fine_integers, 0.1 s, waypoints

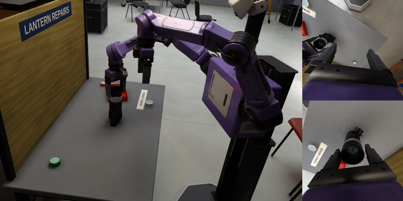R 576 -198 173, 0 0 -100, 86 52 -1, 74. L 484 -2 352, 0 0 -100, 0 100 0, 94. Base. Camera 687 947 782, -22 -84 -49, -98 20 8
57602,-19801,17266,-15433,-27337,82,7407,48424,-157,35160,-2,-31414,-11,9400,0,0,0

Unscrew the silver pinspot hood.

57640,-19831,17325,-22547,-21810,49,7407,48409,-137,35171,-3,-31417,-4,9400,0,0,0
